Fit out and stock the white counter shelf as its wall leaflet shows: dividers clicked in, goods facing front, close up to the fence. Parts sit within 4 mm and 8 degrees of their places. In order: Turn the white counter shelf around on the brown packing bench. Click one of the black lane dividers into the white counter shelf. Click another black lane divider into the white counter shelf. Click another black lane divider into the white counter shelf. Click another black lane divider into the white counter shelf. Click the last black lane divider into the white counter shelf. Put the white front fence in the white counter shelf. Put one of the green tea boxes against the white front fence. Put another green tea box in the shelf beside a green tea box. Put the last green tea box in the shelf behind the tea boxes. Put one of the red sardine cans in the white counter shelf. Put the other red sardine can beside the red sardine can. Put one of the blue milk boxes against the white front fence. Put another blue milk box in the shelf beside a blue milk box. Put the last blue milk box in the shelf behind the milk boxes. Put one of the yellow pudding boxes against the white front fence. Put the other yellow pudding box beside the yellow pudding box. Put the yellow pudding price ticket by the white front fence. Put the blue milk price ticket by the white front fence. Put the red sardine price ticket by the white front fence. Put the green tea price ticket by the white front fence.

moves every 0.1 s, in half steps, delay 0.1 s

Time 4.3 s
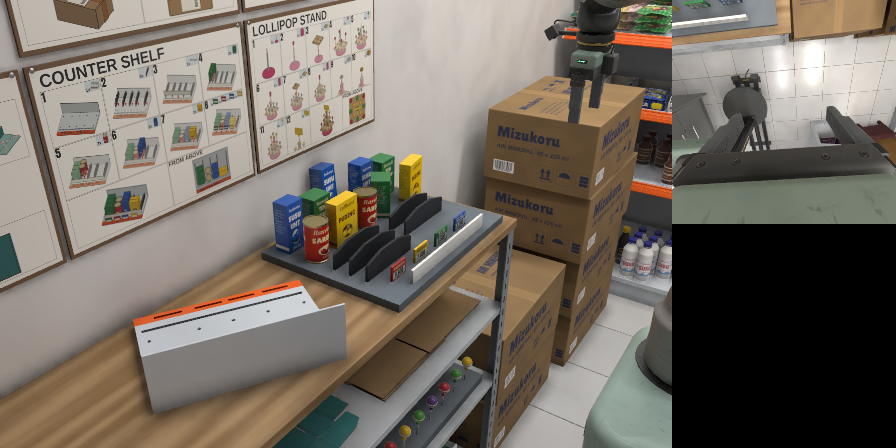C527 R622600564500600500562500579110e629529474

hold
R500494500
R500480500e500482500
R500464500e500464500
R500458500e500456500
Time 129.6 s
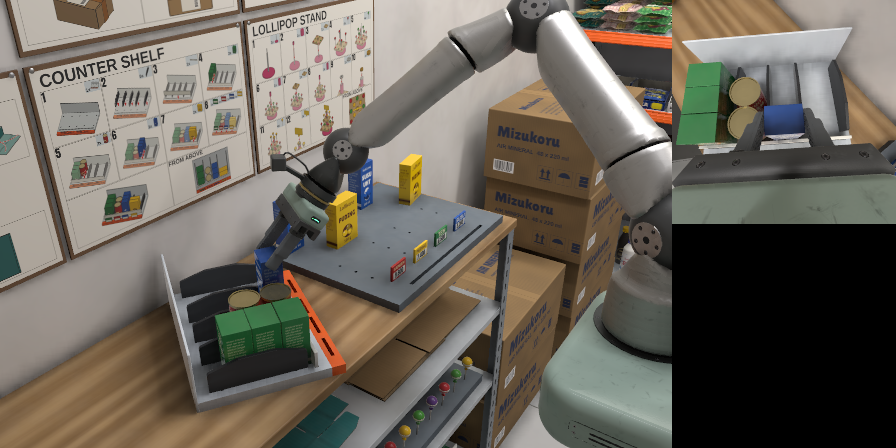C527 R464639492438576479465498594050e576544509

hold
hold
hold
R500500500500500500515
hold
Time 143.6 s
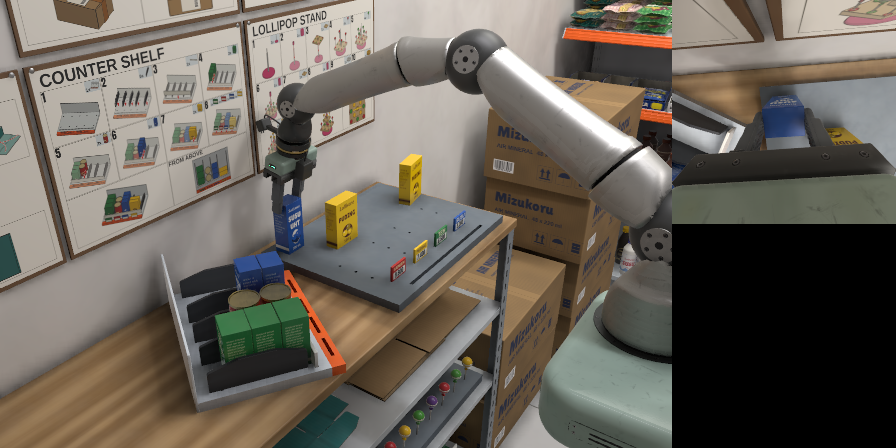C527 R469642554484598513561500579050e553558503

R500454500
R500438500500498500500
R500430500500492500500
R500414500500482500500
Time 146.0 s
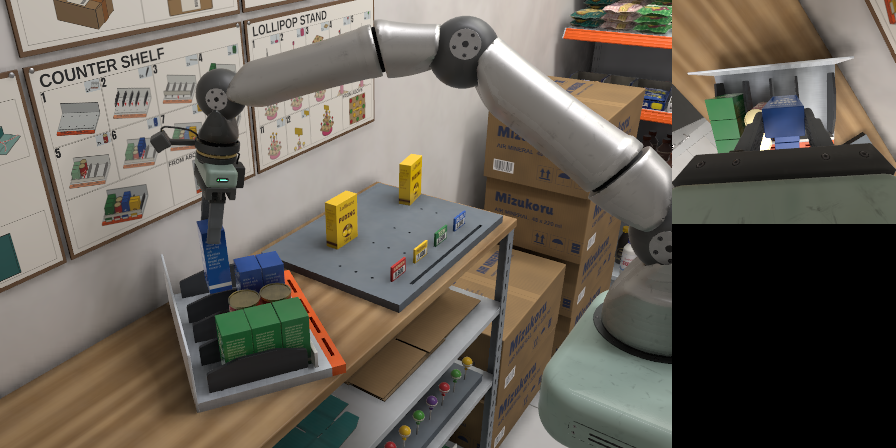C527 R443622484481598493466500594050e544549482

R500506500
hold
hold
R504518502500498500500
R508536502
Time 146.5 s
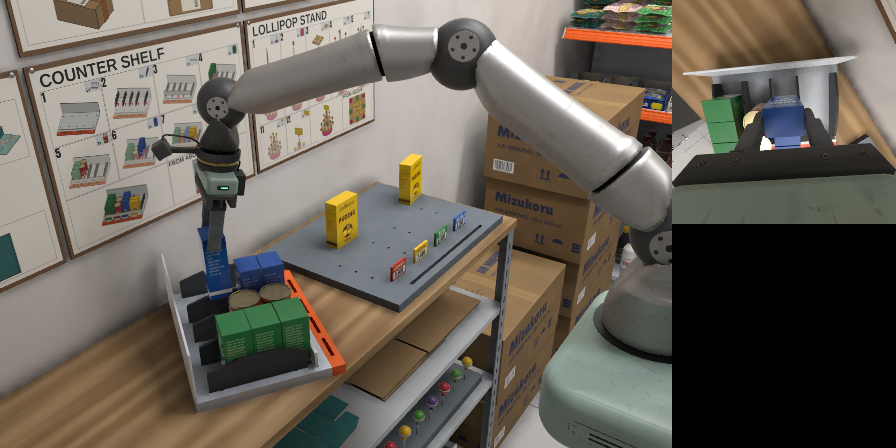C527 R444624484481598493466500594050e543550482

R512546503
R512548503
R510546505
R508540504
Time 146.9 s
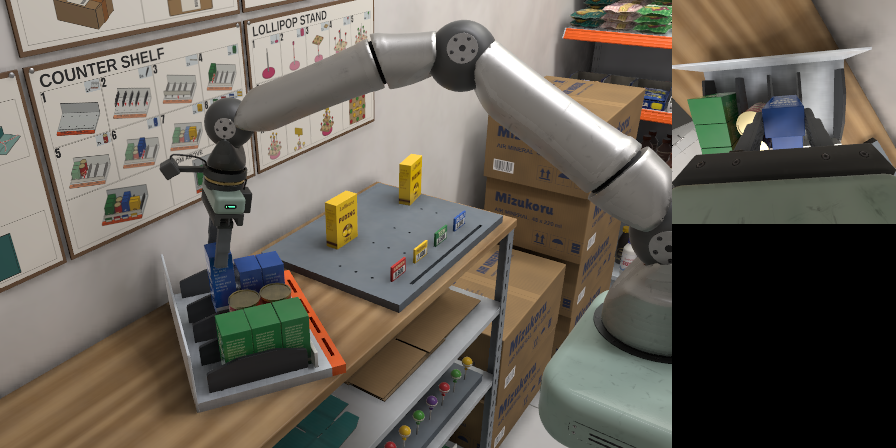C527 R446634485481598493465500594050e543551484

R506532500
R504526500
R500514500
hold
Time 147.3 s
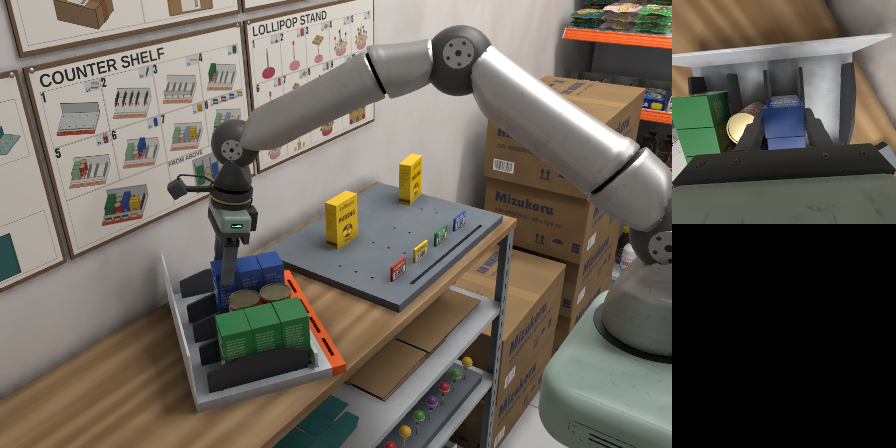C527 R447642485481598493465500594050e543553485

hold
R500500500500500500514
hold
hold
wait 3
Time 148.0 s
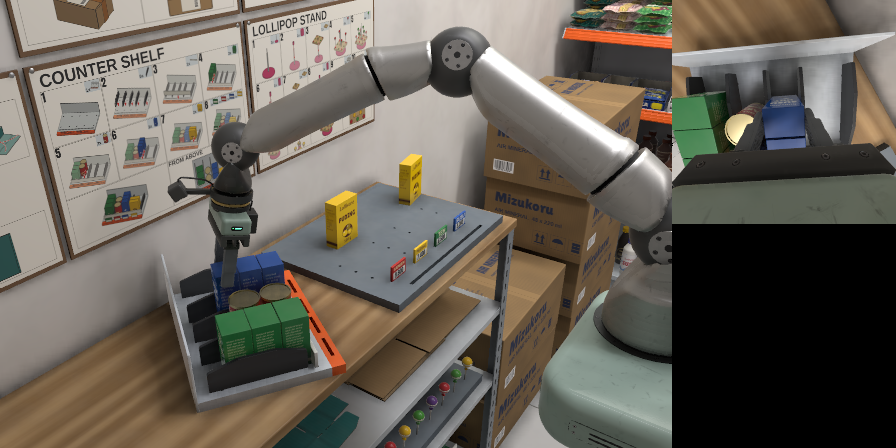C527 R447642485481598493465500594052e542554485

hold
hold
R500488500
R500468500
R504448502e516482503
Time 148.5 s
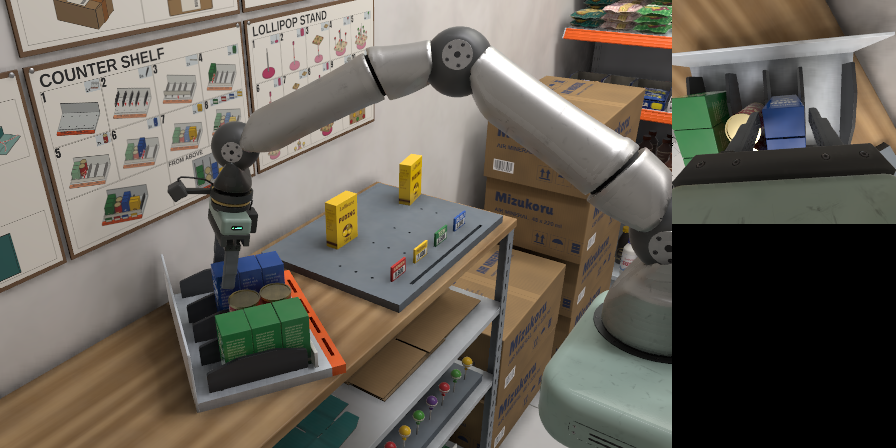C527 R447641485482598493465500594064e543553485

R510436507
R525438517500506500500
R544452530500518498500
R562470543500528498531
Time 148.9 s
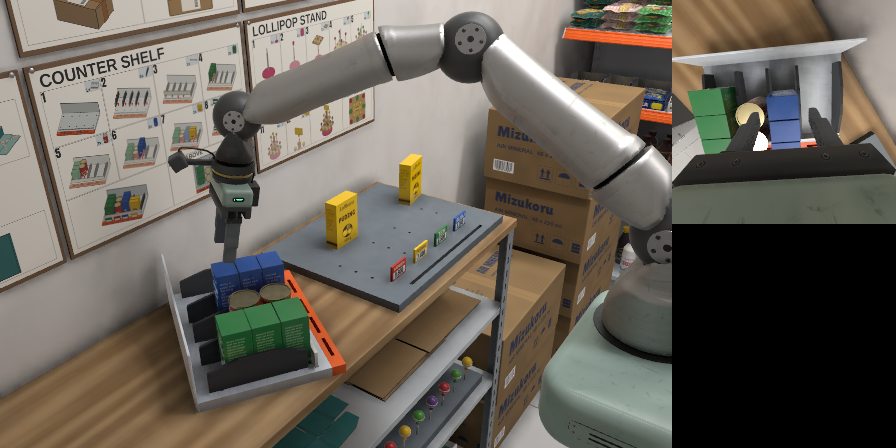C527 R449629487481598494467500594064e548547485

R575486552500530498500
R583498556500530496500
R585506563500530496500
R579512564500530496500
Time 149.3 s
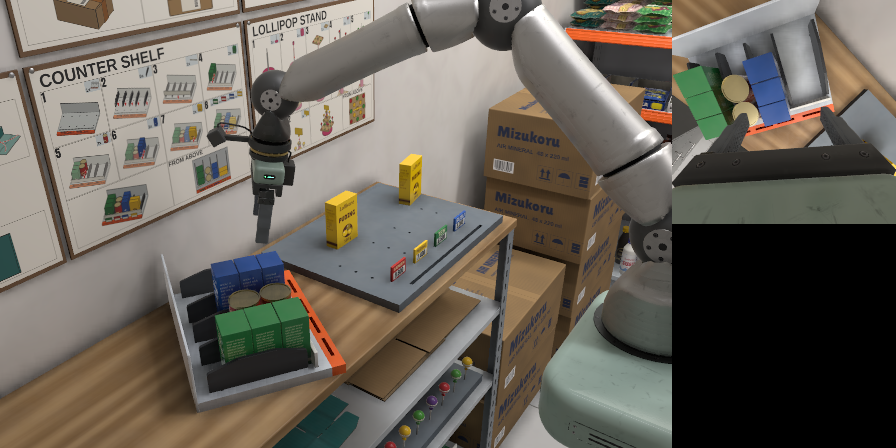C527 R465625498482598498488500599095e560536486

R574512570500532496500
R568512578500534496500
R560512583500534496500
R551512587498532496500
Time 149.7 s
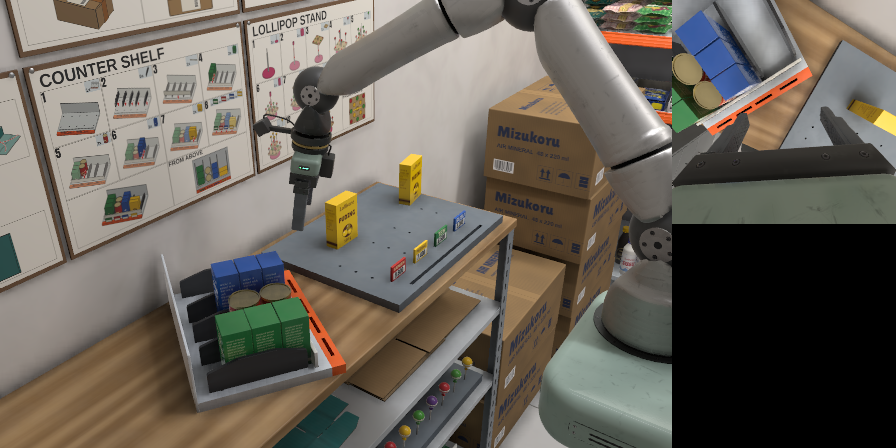C527 R482627514484599503513500599095e569531487

R543512592498532496500
R535512596498530496500
R527512598500526498500e502530542
R525514599500524498500
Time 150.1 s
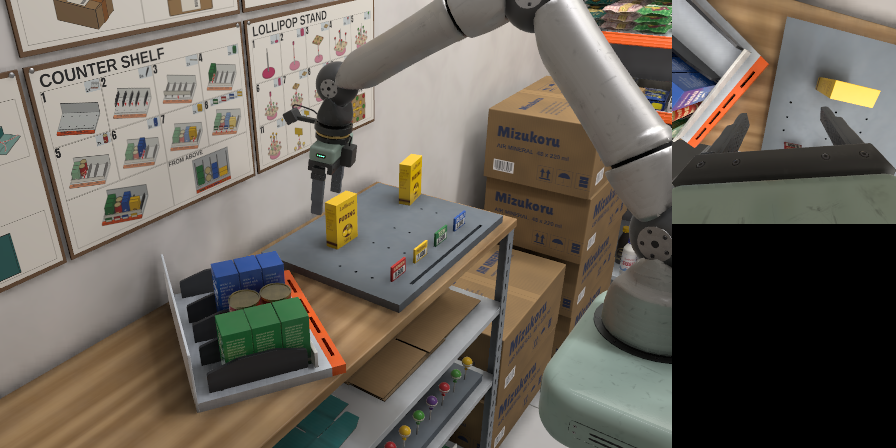C527 R491630532488599504534500594095e571533493

R525516599500526498500
R520518583500526498500
R513522559498524498500
R508518534500518498500
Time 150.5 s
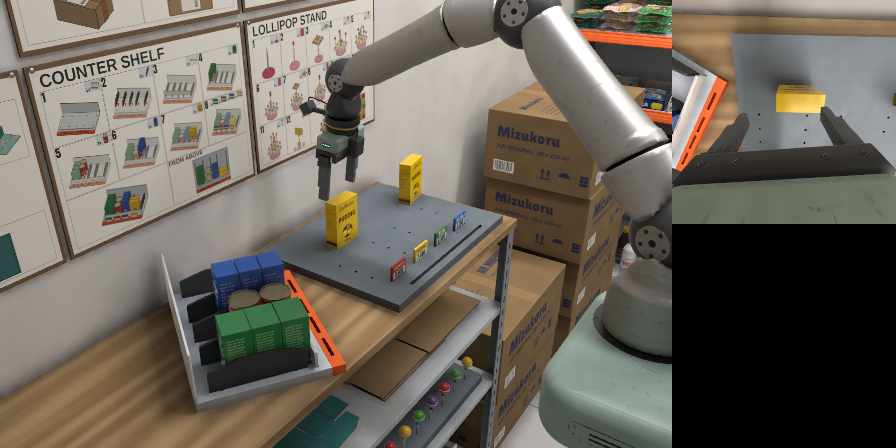C527 R497634555491599506554500584095e570541502

R503508514
R502500502500502500500
hold
hold
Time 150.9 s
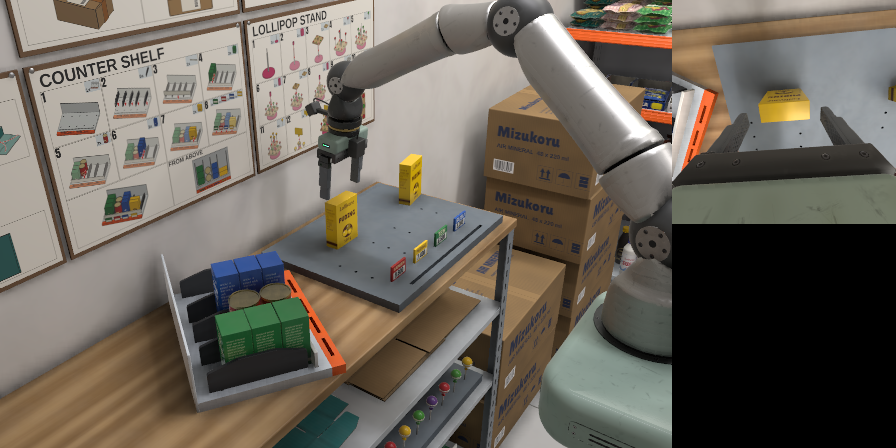C527 R498636560492599506561500579095e569544504

R498512498
R500524500
R500532502
R500530500
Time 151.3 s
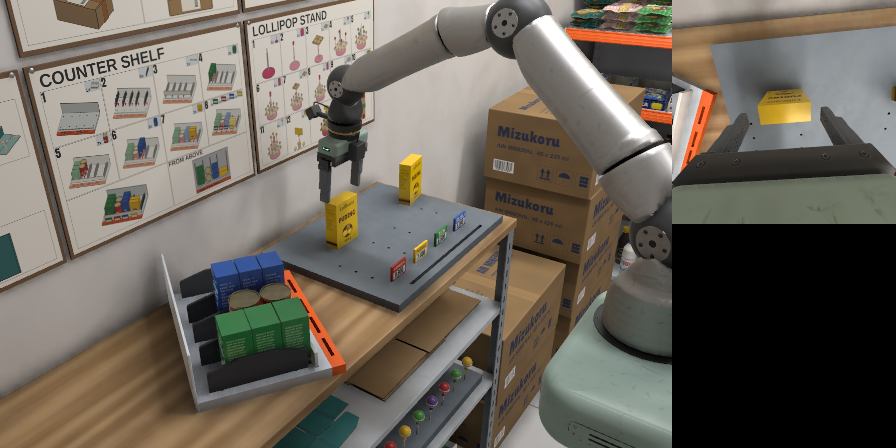C527 R498638560492600506561500579095e568545505

R500522500
R500512500
hold
hold
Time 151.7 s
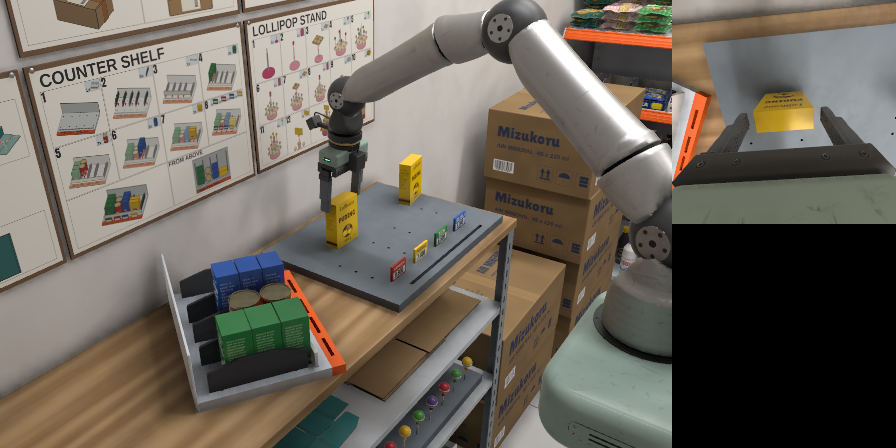C527 R498643560492599506561500579095e568547506

R500500500502500500473
hold
hold
hold
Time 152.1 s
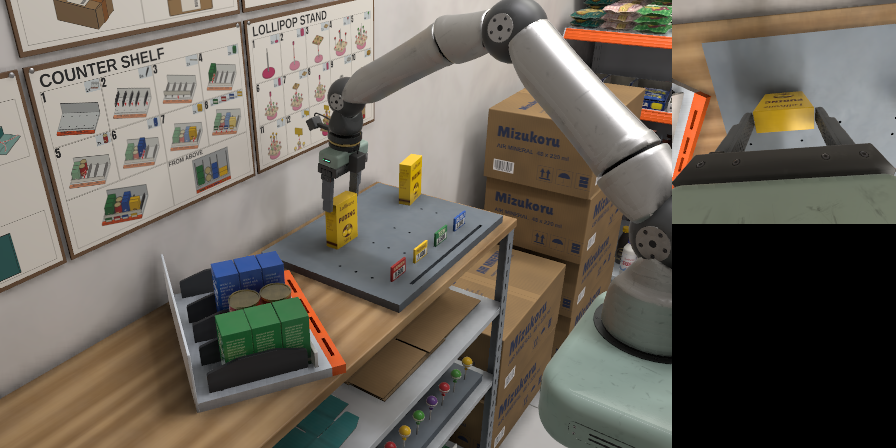C527 R498643560492599507561499579074e567547505

R498498500
R498486500500496500500
R498472498500490500500
R493466490500480500500
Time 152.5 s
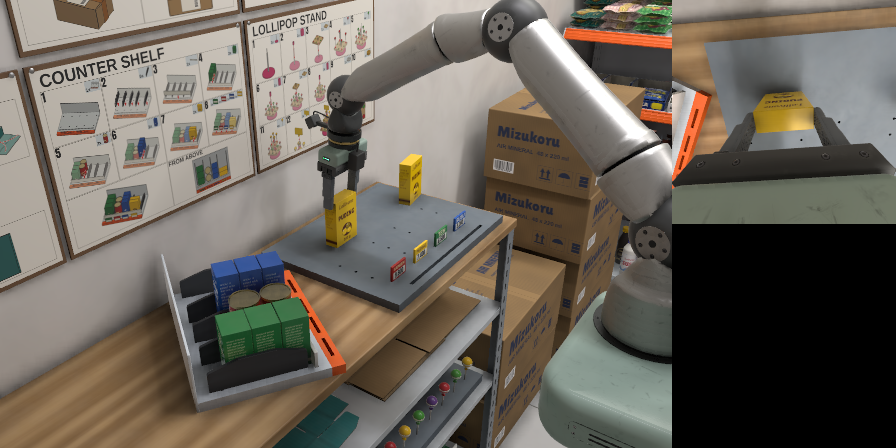C527 R498642560492599507559499581074e568546505

R483468479500470500500
R474470467500466500500
R462472454498466500500
R451474439498466500500
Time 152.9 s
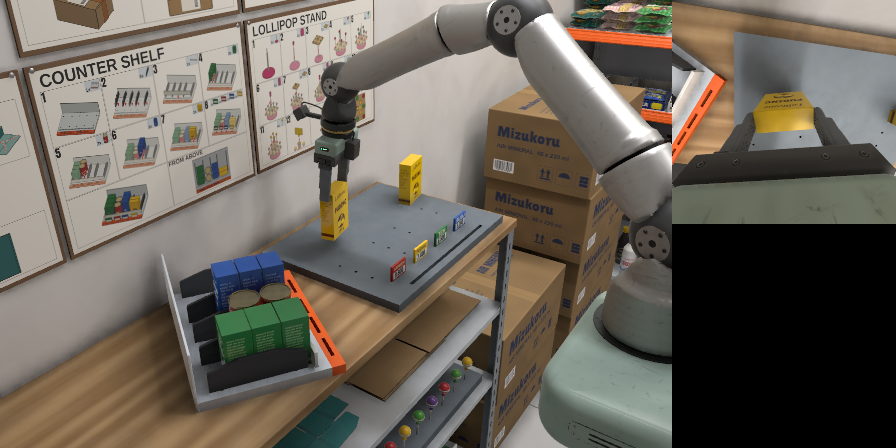C527 R494635555491599505543499591074e569544504

R444474429500468500500
R442476425500470500500
R440478423500474500500
R438480425500476500500
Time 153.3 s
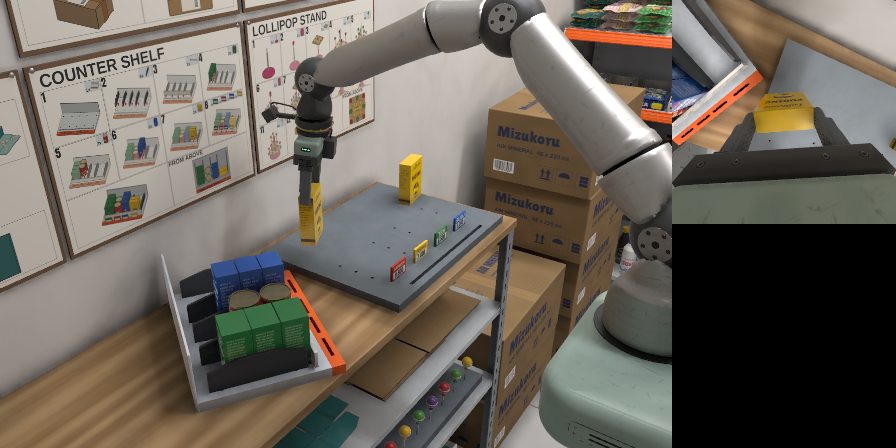C527 R483630540490599502519500598074e564543499

R438482423500474500500
R440486423500472500500
R442486427500470500500e469514484
R449490435500468502500e472516491
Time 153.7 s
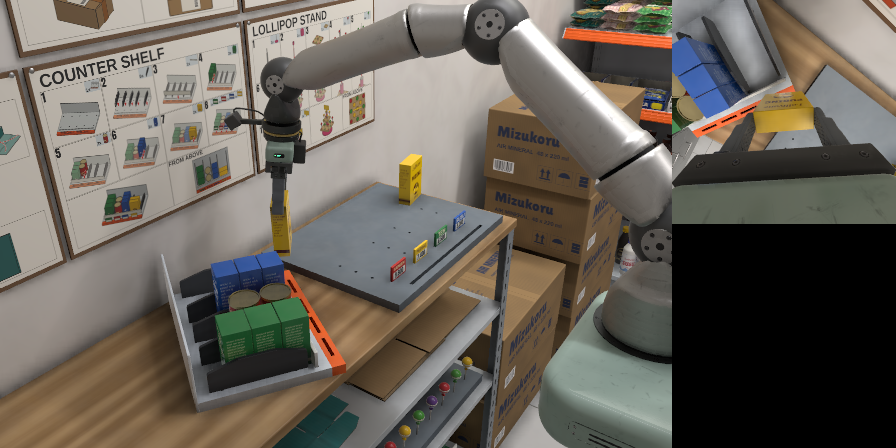C527 R467626521490600500496500600074e557544493

R459496448500468502500
R472502462500466500500
R483506477500468500500
R492504492500480500500
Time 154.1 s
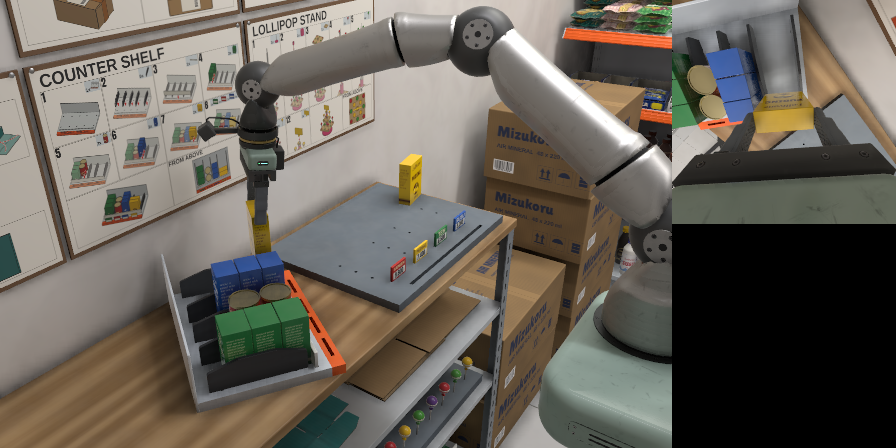C527 R459625511490599498471499596074e552548491

hold
hold
hold
R502518500
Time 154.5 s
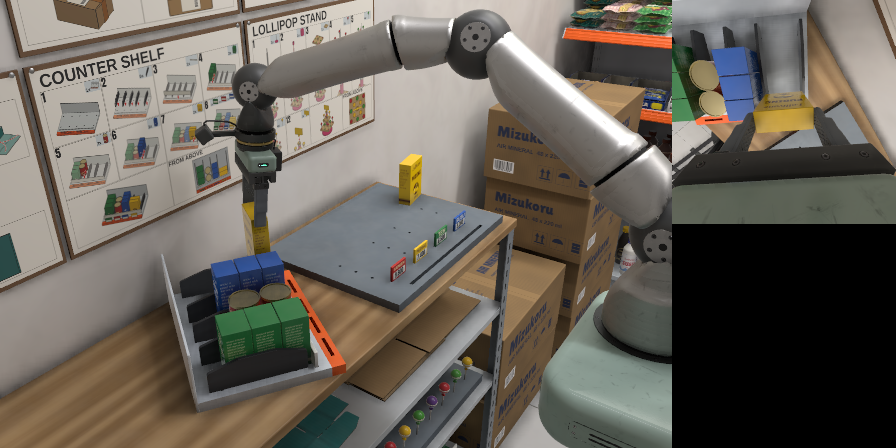C527 R459626510490599497465499594074e551549492

R504538500
R504548502
R502546502
R502544500
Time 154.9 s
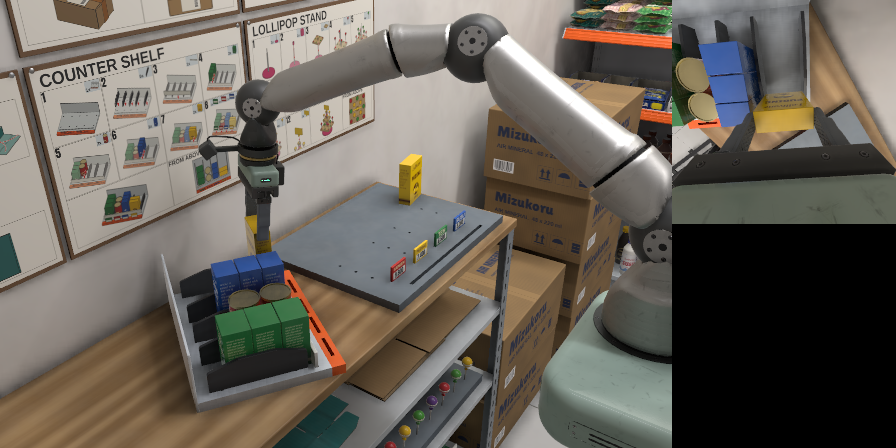C527 R459634510490599497465499594074e550550493

R502540500
R502532502
R502524502
R502514500
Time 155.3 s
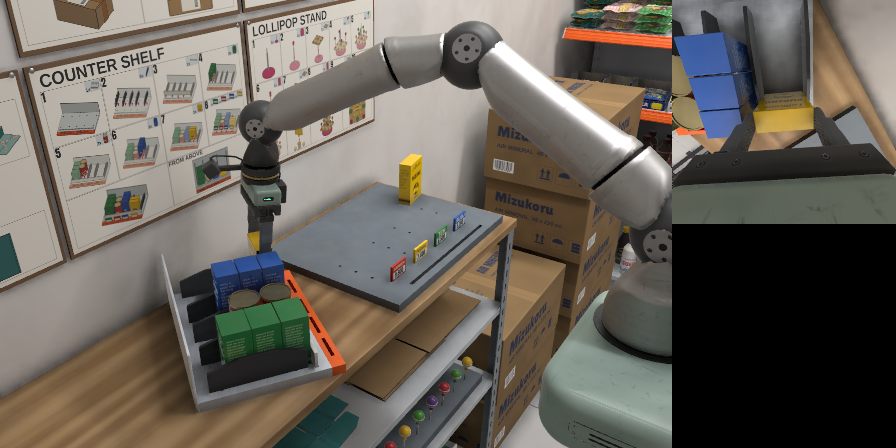C527 R460642511490599497465500594074e549553494

hold
hold
hold
R500500500500500500510
R500500500500500500508
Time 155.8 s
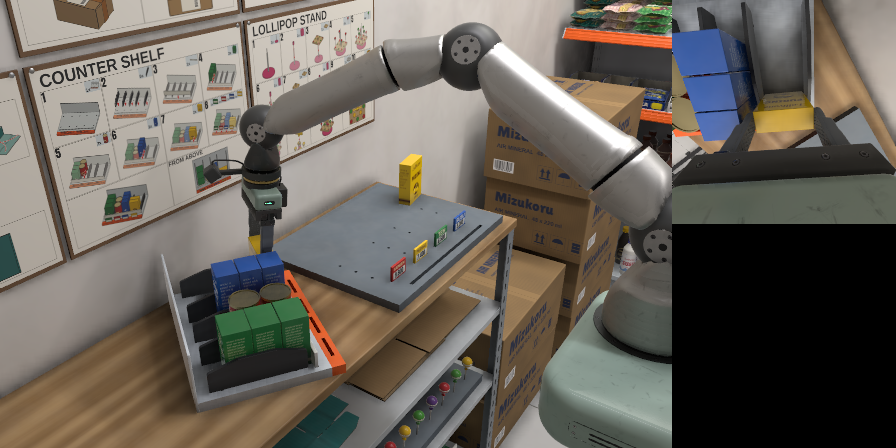C527 R460643511490599497465499594074e549554494

hold
hold
R500488500
R500466500
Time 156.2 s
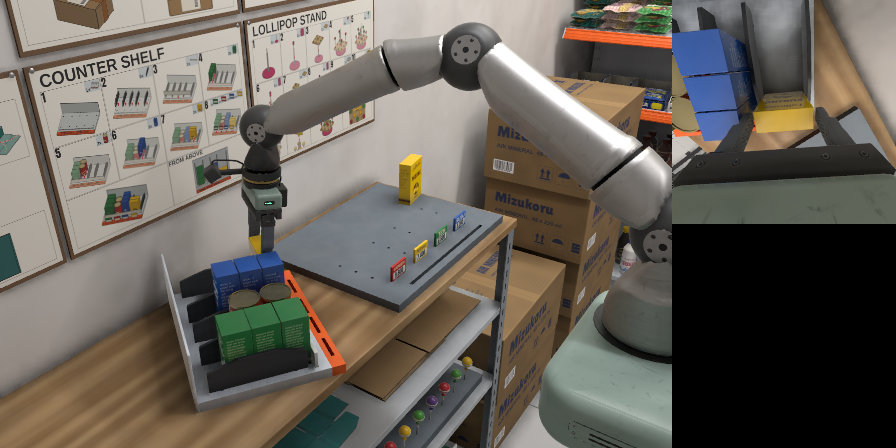C527 R460643511490600497465500594082e549554494

R510444507500506500500
R529434522498518502500
R550440539498526504513
R571458554500524502500
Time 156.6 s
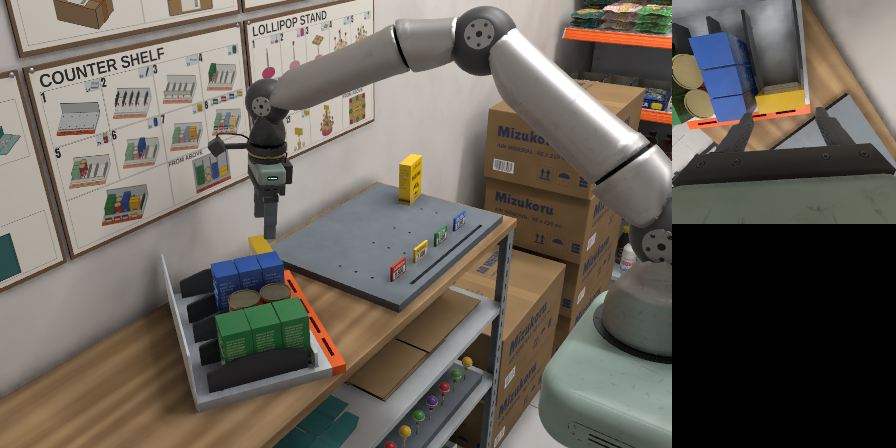C527 R464631514489599497474500597082e553548493

R583478560500520502500
R589492563500516502500e569464520
R589500565500516502500
R587504567498516502500
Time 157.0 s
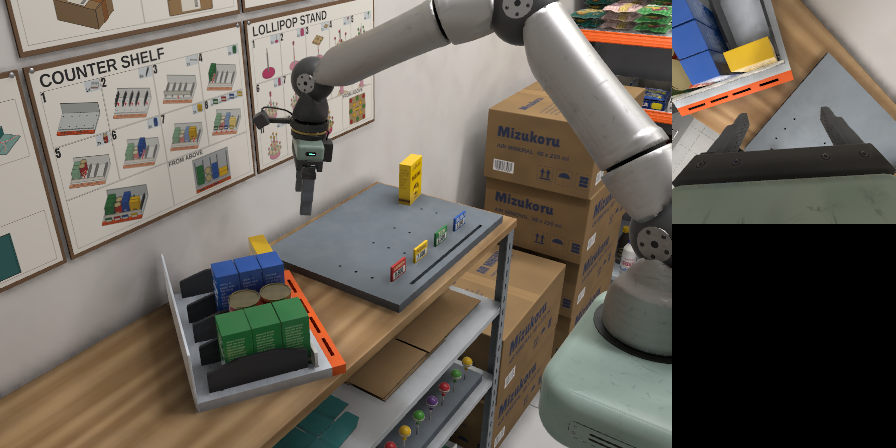C527 R483627527487599499489499599095e567538496

R585506567498516500500
R582506572500516500500
R578506576500518502500
R574506578500518502500
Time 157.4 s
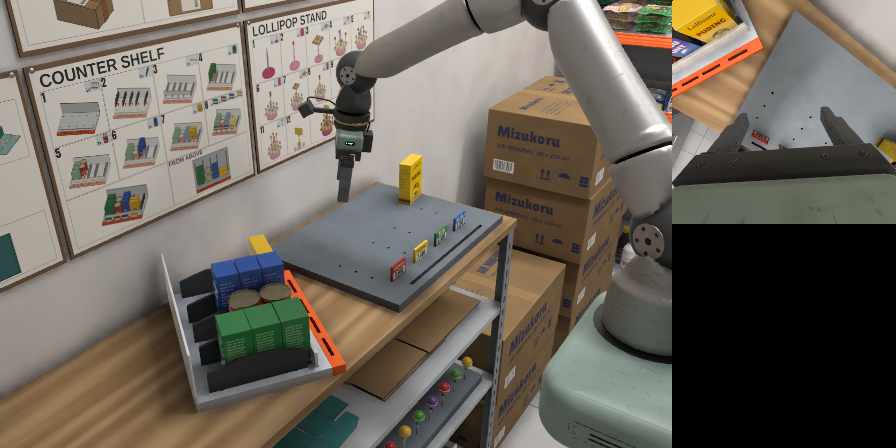C527 R501628543486599500501500600095e579534499

R570506582500518502500
R565508588500518502500
R563506591502518502500
R557506591502518502500
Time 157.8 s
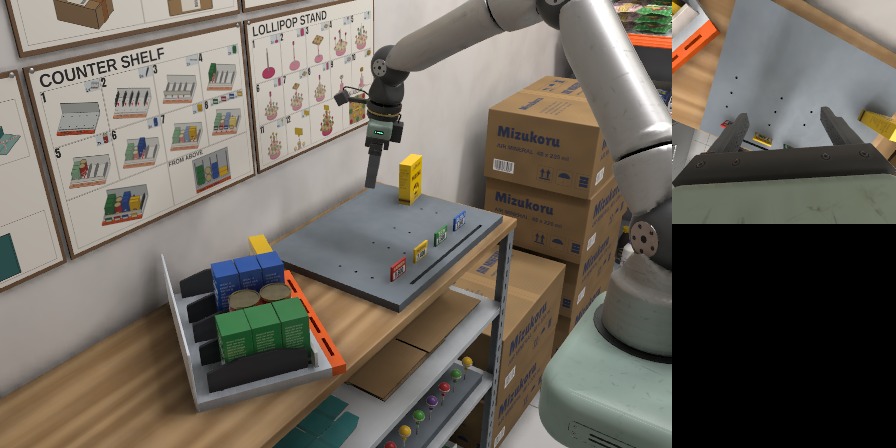C527 R516629562484599502516500599095e587535504

R553508595500518502500
R549508599500518502500
R547508599502516500500e514546545
R543508598502512500500
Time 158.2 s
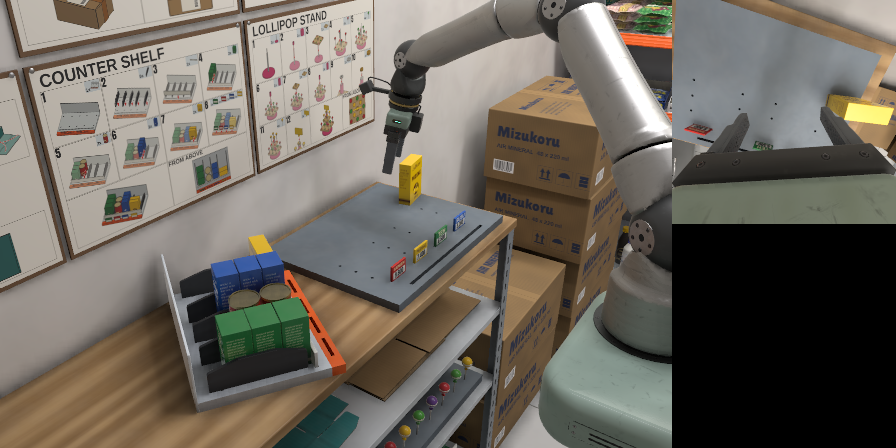C527 R528631583483598505529500596095e591541512

R543510600502512502500
R543512598502514502500
R538514586502518502500
R528518568502522502500
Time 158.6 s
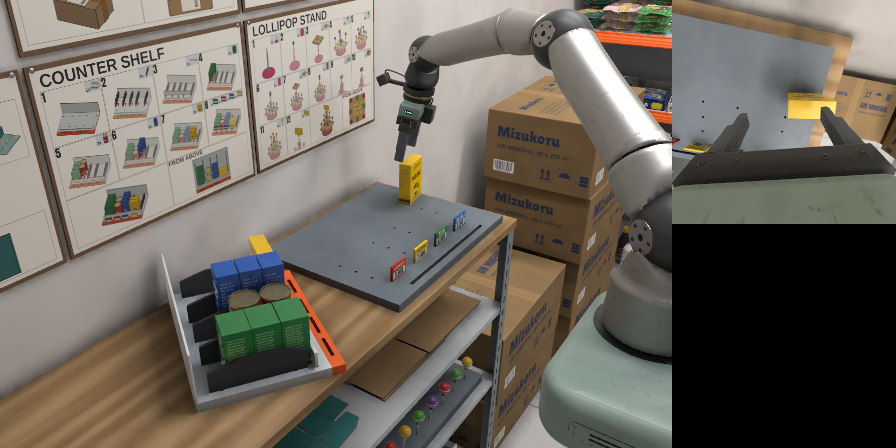C527 R536633602483598507537500593095e592555523

R518516541502518502500
R507508516
hold
hold
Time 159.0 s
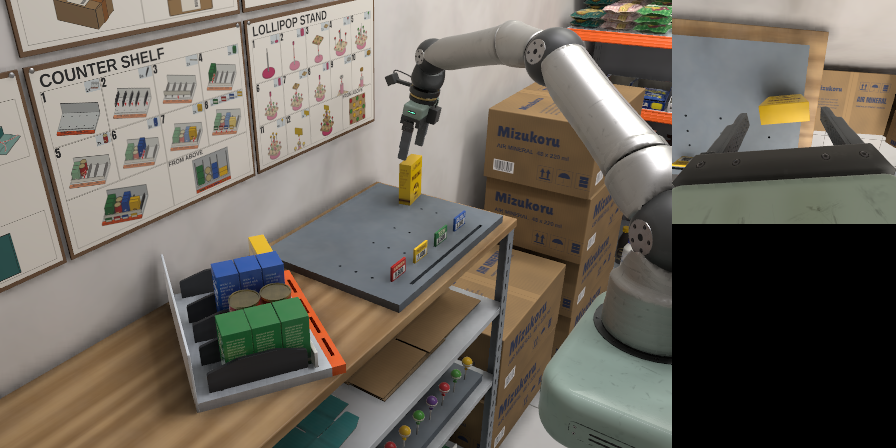C527 R541636612482598509548500588095e592563527

R500512500
R500526500500498500500
R498534500
R498530500
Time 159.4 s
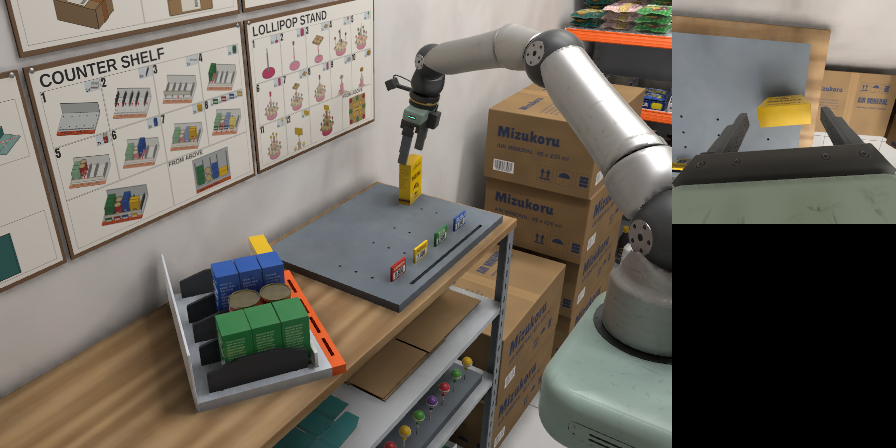C527 R540639612482598509547500588095e592564528

R500522500
R500514500
R500506500
hold
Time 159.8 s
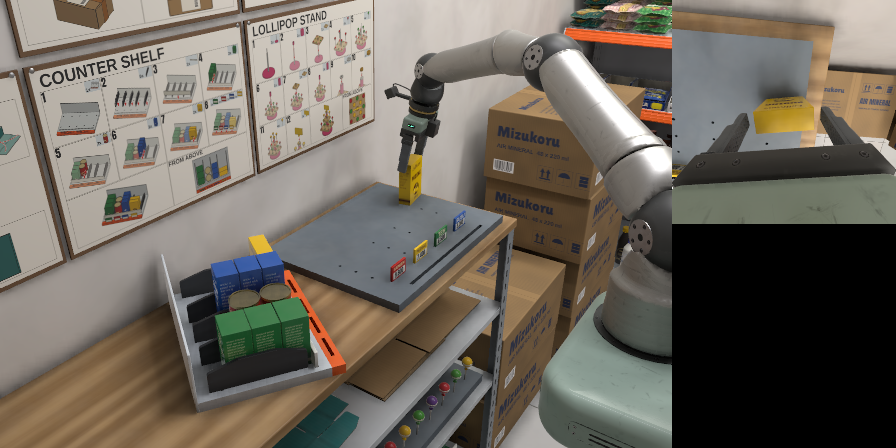C527 R540644612482598510547500588095e591565528

R500500500502498500473
hold
R500498500500500500500
hold
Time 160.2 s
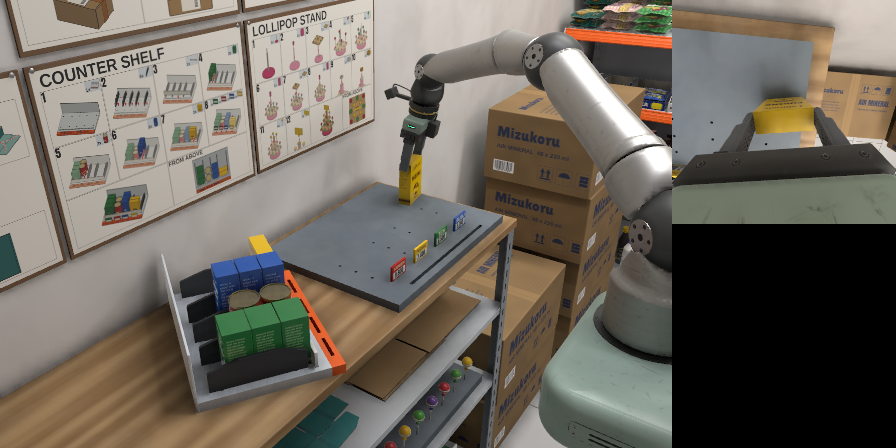C527 R540644612482598510546499589074e592565528

R498496498
R493484490500498500493
R481472477500494500504
R460468454500490500500
R441470435500486500500
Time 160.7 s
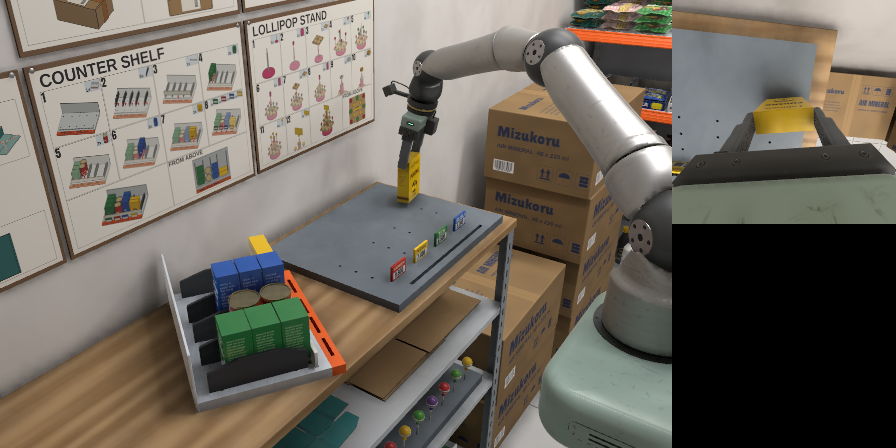C527 R539642611482598510545499589074e591562527

R432470424500482500500
R432470422498482500500
R432470420498482500500
R432472420500482500500
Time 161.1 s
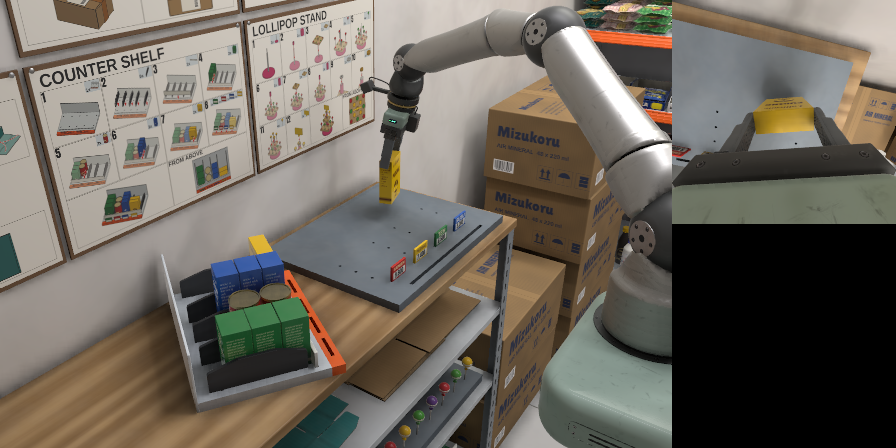C527 R524634594481598507533499594074e587552520

R432472420500482500500
R430470420498482500500e481476473
R430470420498482500500
R432472422500482500500
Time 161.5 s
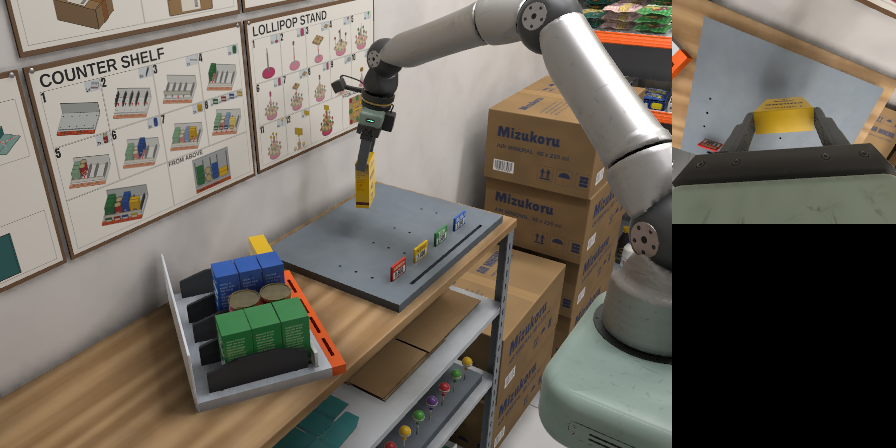C527 R509628576480598504520500598074e583545513

R432472420500482500500
R432470420500482500500
R432470420500482500500
R430472422500482500500
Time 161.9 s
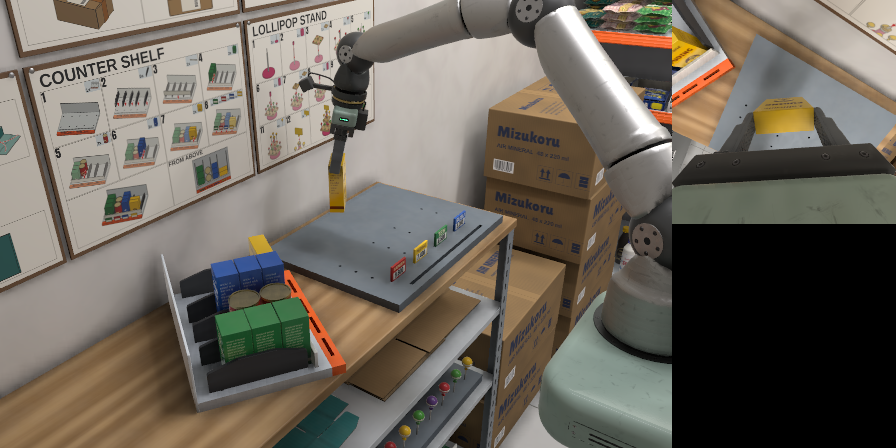C527 R494621559480598502506500600074e577541506

R432472422500482500500
R432472422500482500500
R432470420500482502500
R430472420498482502500
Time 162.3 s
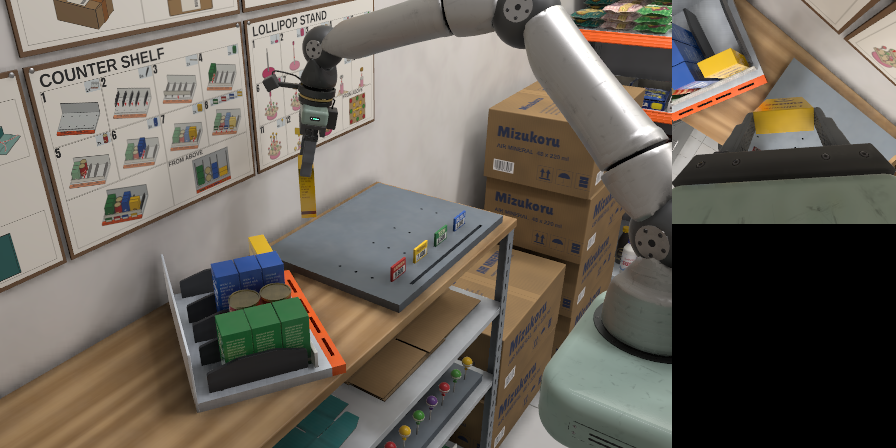C527 R479615541480598499492499600074e569540500

R432472420500482500500
R432472422500482500500
R432472420500482500500
R434476422500482500500
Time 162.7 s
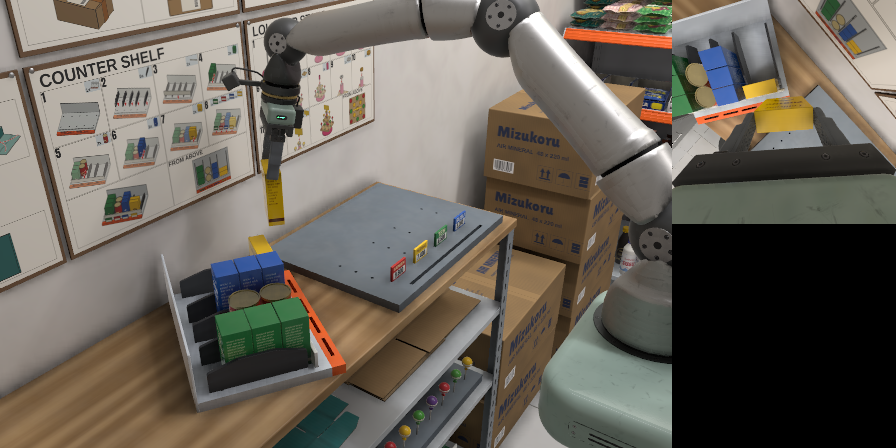C527 R464609523480598496478500598074e560542494

R440498431500484500500e453532481
R453526445500488500500
R472562470500492500500
R489584485
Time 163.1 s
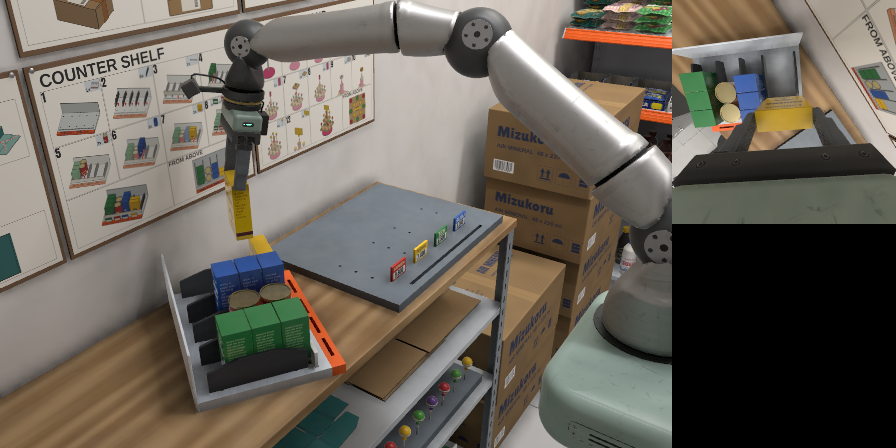C527 R452608509481598494467500595074e549549489

R498576498
R500552500
R500526500
hold
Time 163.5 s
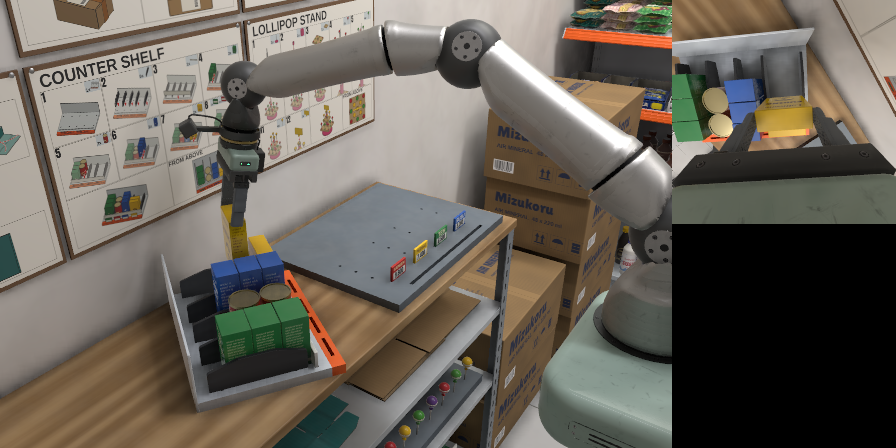C527 R449623506481598493465500594074e547552491

hold
hold
R506516502
R512532505
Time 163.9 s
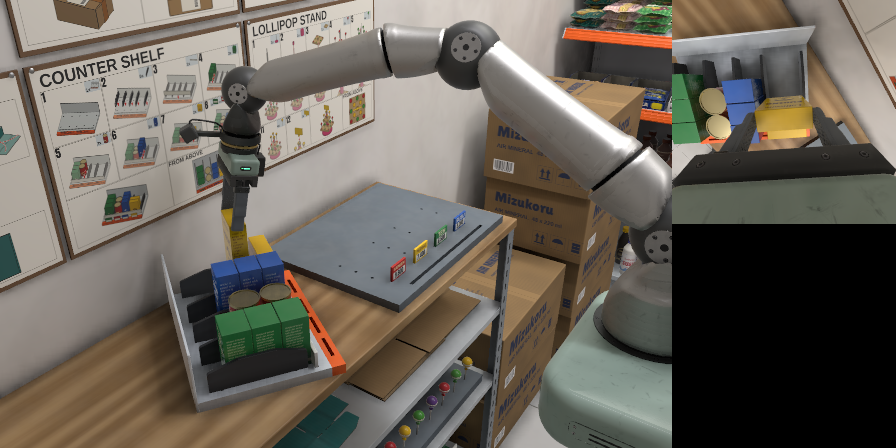C527 R449626506481598493465500594074e547553491

R512540507498500500500
R508540504496500498500
R506542504
R504540504
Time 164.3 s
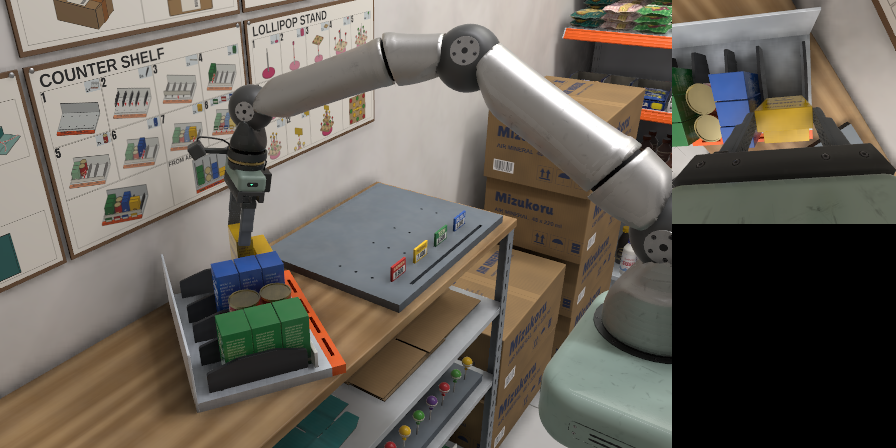C527 R451635508482598492465502594074e548554493

R504530504
R502524502
R502514500
hold
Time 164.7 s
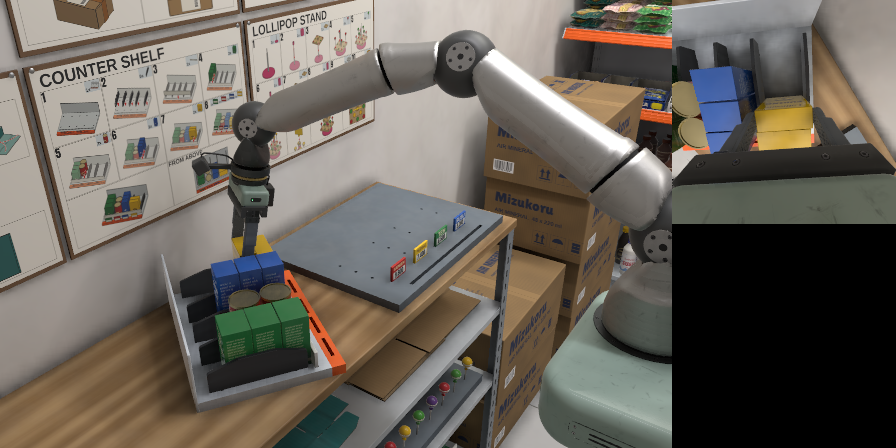C527 R452642508482598492465502594074e547557495

hold
R500500500498500498510
hold
R500496500500500500500
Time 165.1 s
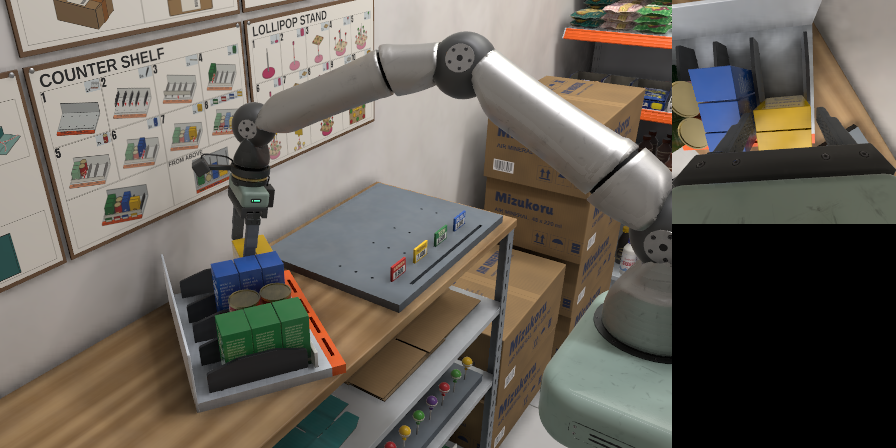C527 R452642508483598491465503594084e547557495

R500476500
R502460500500502500500
R512462505500510500500
R524474509502518498500
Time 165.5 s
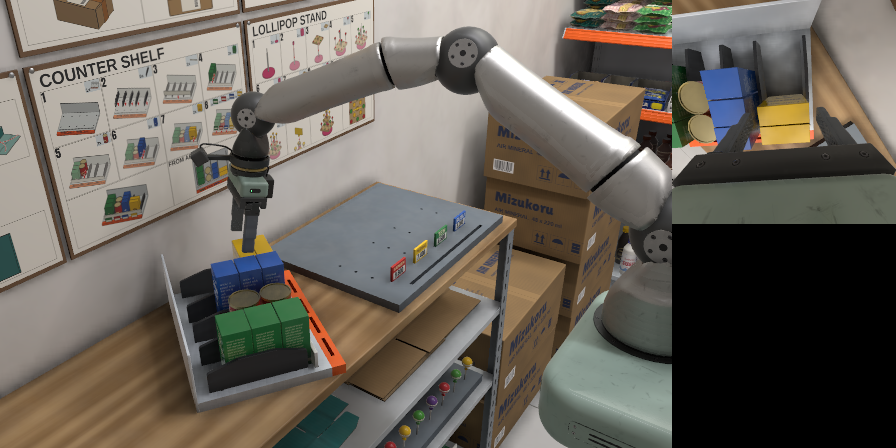C527 R452636508483598491467502594084e547555494

R545486516502526498500
R563498523500532496486
R583506530500534496500
R590512533502532496500
